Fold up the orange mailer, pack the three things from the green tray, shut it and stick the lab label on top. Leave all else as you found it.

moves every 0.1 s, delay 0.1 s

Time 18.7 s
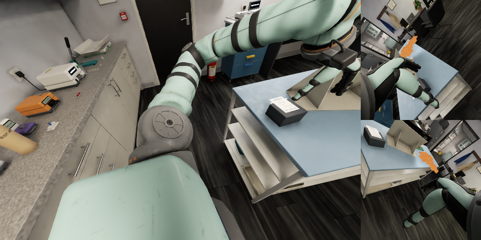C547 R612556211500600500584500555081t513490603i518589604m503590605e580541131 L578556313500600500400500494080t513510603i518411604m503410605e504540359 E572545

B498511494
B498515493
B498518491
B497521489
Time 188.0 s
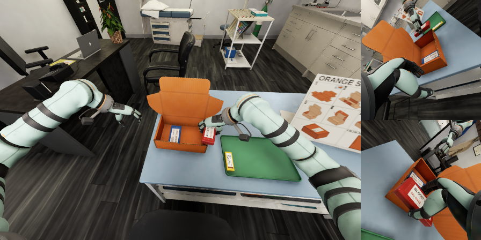C550 R524606327504599513403501523047t513510605i518569606m503569605e596588277 L446600332500600500405500468041t513488605i518434605m504433605e379571271 E504540

R463498515501492501500e464501521
R473506513501494501500
R486517509
R497526506
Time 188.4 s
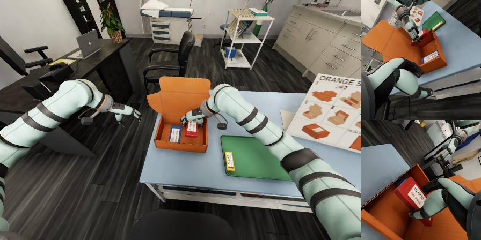C550 R510607333503599513401501512047t513510605i518569606m503569605e584589283 L446599332500600500405500468041t513488605i518434605m504433605e379571271 E504540

R502529503
R502527501
R501526500
R501525499
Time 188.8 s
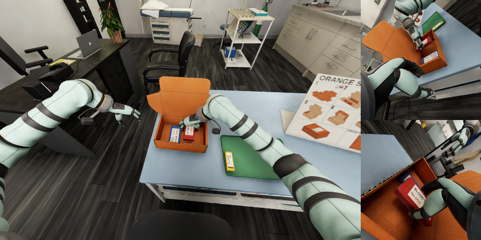C550 R509620335502599513401500512047t513510605i518569606m503569605e582595279 L446599332500600500405500468041t513488605i518434605m504433605e379571271 E504540

R501521499
R501516499
R501511499
R501507499
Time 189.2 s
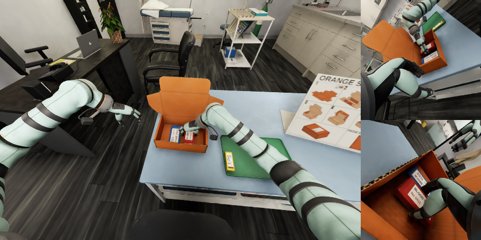C550 R510630335502599513401500512047t513510605i518569606m503569605e581599277 L446599332500600500405500468041t513488605i518434605m504433605e379571271 E504540

hold
hold
R501500499
hold
Rt501515498i500492499m501493499
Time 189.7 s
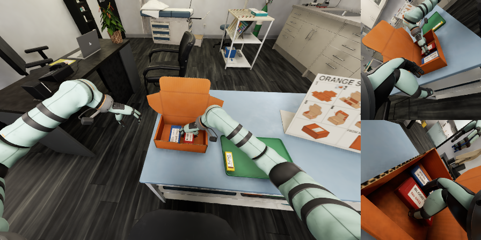C550 R509631335502599514401500512047t513510605i517569605m503569605e581599276 L446599332500600500405500468041t513488605i518434605m504433605e379571271 E504540

Rt500505500i500497500m500498500
Rt500499500i500501500m500501500
Rt500499500i500502500m500501500
Rt500499500i500503500m500502500
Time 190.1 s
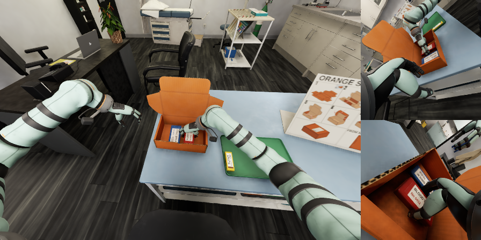C550 R510631335502599514401500512050t512507605i517569605m503570606e581599276 L446599332500600500405500468041t513488605i518434605m504433605e379571271 E504540

R501500499t500499500i500504500m500503500
Rt500495500i500507500m500506500
Rt500493500i501510500m500507500
Rt500495500i501510500m500507500
Rt500498500i501509500
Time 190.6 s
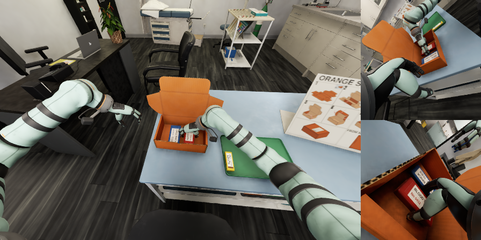C550 R510631335502599514401500512063t512501605i517577605m503577606e581599276 L446599332500600500405500468041t513488605i518434605m504433605e379571271 E504540

R500498499
R500490499m500502499e498498502
R501479499i500498500
R501471498i500496500m500499500
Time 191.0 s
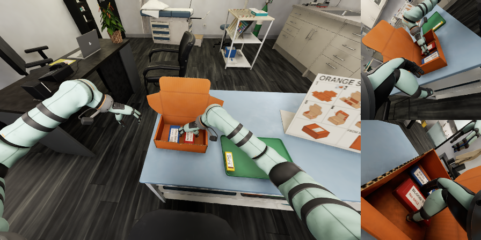C550 R510627335502599514401500512067t512501605i518582605m503579605e581598277 L446599332500600500405500468041t513488605i518434605m504433605e379571271 E504540

R501467498i500495500m500498500
R500464497
R500463496
R500464495
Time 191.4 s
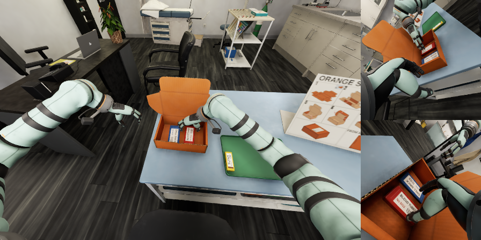C550 R509612334502599514401500512064t512501605i518577605m503578605e584590282 L446599332500600500405500468041t513488605i518434605m504433605e379571271 E504540

R502468493t500502500i500498500m500497500
R507481491t500504500i500495500m500495500e507494501
R515494488t500504500m500495500e512503493
R526500482t500504500i500495500m500495500
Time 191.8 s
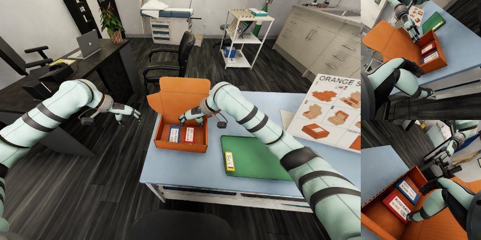C550 R512603330502599514401500512057t512504605i518573605m503574605e588587282 L446599332500600500405500468041t513488605i518434605m504433605e379571271 E504540

R535502476t500504500
R539503472t500502500m500499500
R540503471t501508500i500495500m500497500
R540503471t500501500i500499500m500499500e533502466
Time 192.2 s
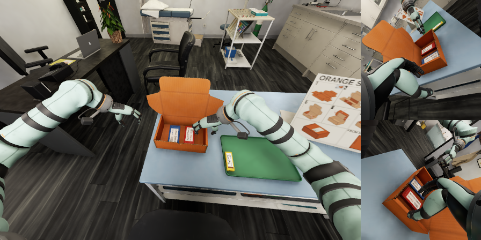C550 R528605319502599515401500513050t513508605i518570605m503571605e604588271 L446599332500600500405500468041t513488605i518434605m504433605e379571271 E504540

R541503472t500507500i500495500m500497500e531502463
R541503472t500498500i500502500m500501500
R539505473
R532509477t500497500
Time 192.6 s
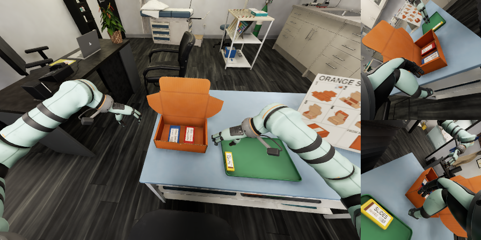C550 R546607307502599514401500512047t513510605i518569605m503570605e617588253 L446599332500600500405500468041t513488605i518434605m504433605e379571271 E504540

R524515483
R514522490e501513477
R505526496
R501522499
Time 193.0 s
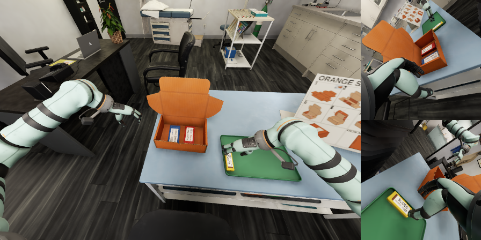C550 R553616303502599514401500512049t513509605i518570605m503570605e619592242 L446599332500600500405500468041t513488605i518434605m504433605e379571271 E504540

R500515499
R500507499
hold
hold
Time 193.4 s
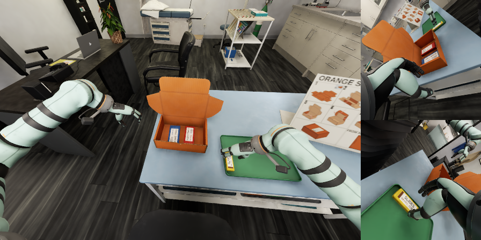C550 R553621303502599514401500512049t513509605i518570605m503570605e618595241 L446599332500600500405500468041t513488605i518434605m504433605e379571271 E504540

R503507497t500503500i500497500m500497500
R506515496i500498500m500499500
R505514498500499500500t500509499i500495500m500497500
R502509499t500501500i500499500m500500501
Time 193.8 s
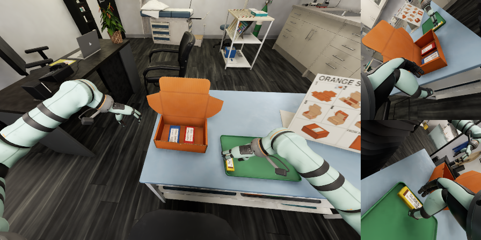C550 R554626302502599513401500512044t513512605i518568605m503569605e617597238 L446599332500600500405500468041t513488605i518434605m504433605e379571271 E504540

R500508499t500507499i500495499m500497500
R500507499t500498500i500499500m500498500
R503504499i500501500
R507503498
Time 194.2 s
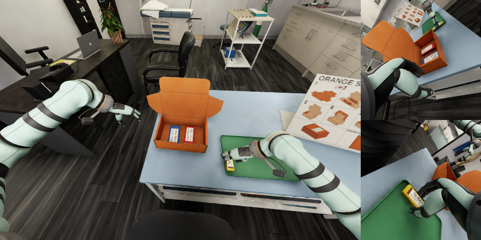C549 R555628302501599514401500511039t513514604i518566605m503566605e617598237 L446600332500600500405500468041t513488605i518434605m504433605e379571272 E504540

R509504498e499503495
R508504499i501498500
R506504499
R504505499i501494500m500495500
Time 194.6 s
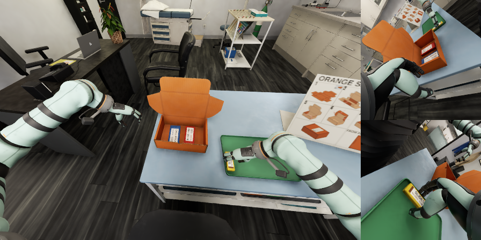C549 R557628302500599514401499511045t513513604i517571605m503570605e617598235 L446600332500600500405500468041t513488605i518434605m504433605e380571272 E504540

R502507499i500492501m500494500
R500509500t500503500i500498501m500496500
R501510500t500505500i500500501m500495500
Ri501502500m500495500
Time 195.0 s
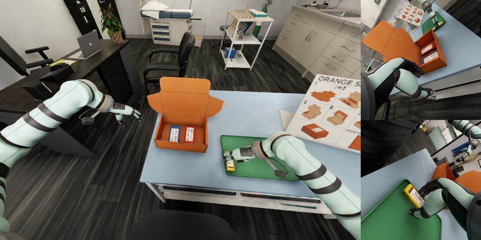C549 R556629303499599514401498511041t513514604i517568605m503568605e617599236 L446600333500600500405500468041t513488605i518434605m504433605e380572272 E504540

Rt500504500i501502500
Rt500503500
Rt500503500
Rt500503500
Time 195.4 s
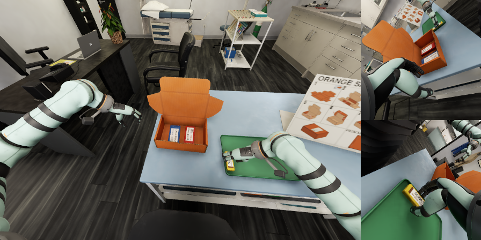C549 R556629303499599514401497511036t513519604i517568604m503567605e616599236 L446600333500600500405500468041t513488605i518434605m504433605e380572272 E504540

Rt500503500
Rt500503500m501500500
Rt500503500
Rt500503500
Rt500503500m500500501
Rt500503500m500500501
hold
Rt499502500
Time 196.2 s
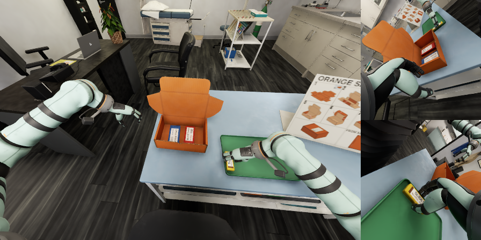C549 R556629303499599514401497511030t513526604i517569604m503568605e616599236 L446600333500600500405500468041t513488605i518434605m504433605e380572272 E504540

Rt499502500
hold
Rt500503500
hold
Rt500503500
Rt500503500
Rt500503500
Rt501504498i500495501m500498500 L501499500
Rt501505498
R503508499i500494501m500497500
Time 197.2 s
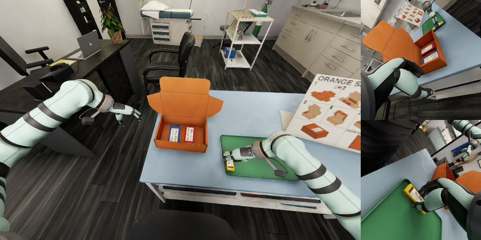C549 R556629303499599514401497511026t513530604i517569604m503568605e616599236 L446600333500600500405500468041t513488605i518434605m504433605e380572272 E504540

R503503500
R503495500
R502483499
R501472499
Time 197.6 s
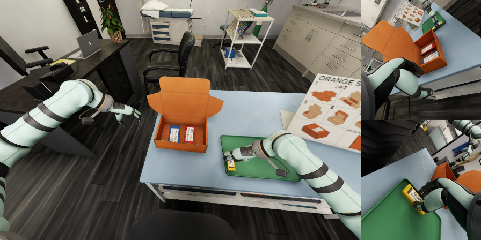C550 R556625302501599513401500511019t514533603i517564605m503566605e618596236 L446599332500600500405500468041t513488605i518434605m504433605e379571271 E504540

R500467498t500503499i500497500m500498500
R500468498t499495501e507484511
R500481499t499498502i501495500m500495500
R500494500500500500500i501495500
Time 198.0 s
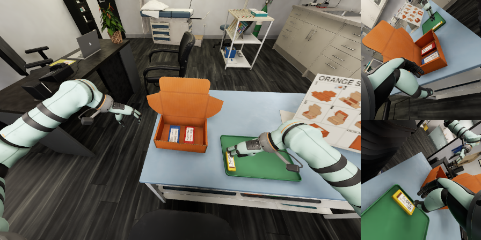C549 R556614302502599514401500512018t513532604i517561605m503563605e621590241 L446599332500600500405500468041t513488605i518434605m504433605e379571271 E504540

Ri500495500m500496500
R500499499t500503500i500495500m500496500
Rt500504500i500495500m500496500
Rt500504500i500495500m500496500
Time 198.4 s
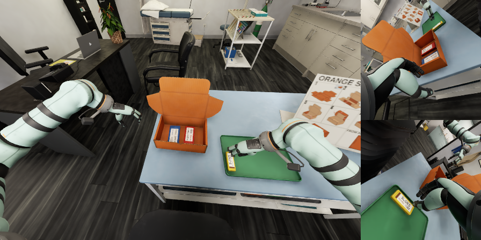C550 R556614302502599514401500512010t513534605i518555605m503558605e621590241 L446600332500600500405500468041t513488605i518434605m504433605e379571271 E504540

Rt500503500i500495500m500496500
Rt500502500i500495500m500496500
Ri500495500m500496500
R500495499i500495500m500496500e507484502 L500495499e499491501
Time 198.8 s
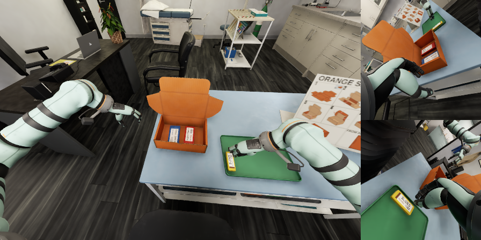C550 R556614302502599514401500512002t513536605i518549605m503554605e621590241 L446600332500600500405500468041t513488605i518434605m504433605e379571271 E504540

R500488499i500495500m500496500e516455504 L500488498e497475499
R500482499501500500500i500494500m500495500e517440504 L500482498501500500500e497466498
R501482498m500495500e511446503 L500482498e499468499
R501489498m500495500e506461504 L500489499e501478500
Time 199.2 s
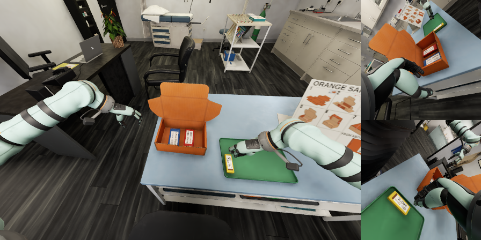C548 R556614305502599515401501512000t513536605i518545606m503548605e628574246 L446600335500600501405500468041t513488605i518434605m504433605e378565274 E504540

R501497500m500495500e503477504 L500497500499500500500e501490502
R501500501499500500500m500495500 Le501498502
Rt500505498i499496498m500500499
Ri499496499m500501500
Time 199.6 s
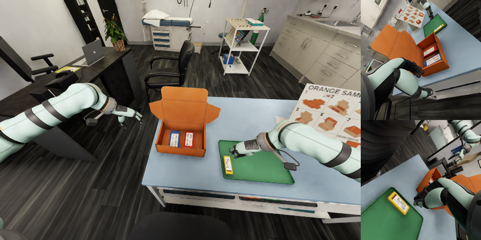C548 R557615306503599513401501512000t512535605i518543606m503543605e629569247 L446601336500600500405500468041t513488605i518434605m504433605e378564275 E504540

hold
Rt501506499i500496499
Rt501505499i500497499
Rt501493502i501511502m500506501
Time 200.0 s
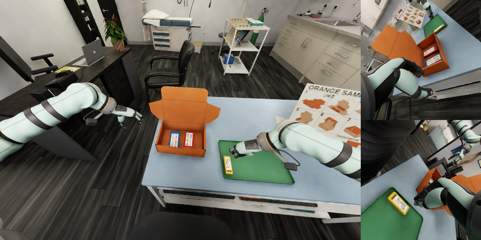C548 R557615306502599514401501512000t512536605i518543606m503545605e629569247 L446601336500600500405500468041t513488605i518434605m504433605e378564275 E504540

Rt499472502i502535501m500524502
Rt499448494i502556491m500549495
Rt499444486i500556484m500556486
Rt500458485i498539482m500541486
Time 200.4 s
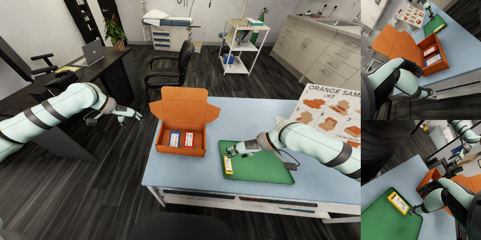C548 R557615306502599514401501512081t511494604i520591602m503588603e629569247 L446601336500600500405500468041t513488605i518434605m504433605e378564275 E504540

Rt501476487i498516490
Rt502490492i499507494m500509494
hold
Rt501498498
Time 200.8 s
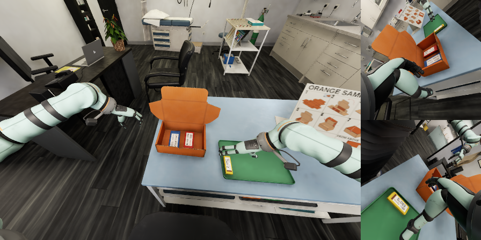C548 R557615306502599514401501512081t513470590i518609591m503609592e629569247 L446601336500600500405500468041t513488605i518434605m504433605e378564275 E504540

R499500499500502501500t500503503i500495504m500495504
R499501499500507501500t500509508i500489509m500489509
R500502500499512502500t500511508i500488509m500488509
R499505500498518503500t500509506i500488508m500488508
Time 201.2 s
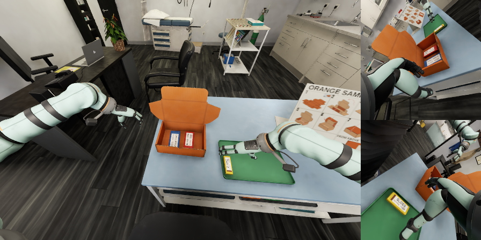C548 R556616306502599512402499522081t513477596i518601597m503601599e629570246 L446601336500600500405500468041t513488605i518434605m504433605e378564275 E504540

R499506500498523503500t500506503i500493504m500494503
R499506500498525503500m500496502
R498506500498525504500t500503502m501500500
R498507500497525504500t500499499i500496502m500497501
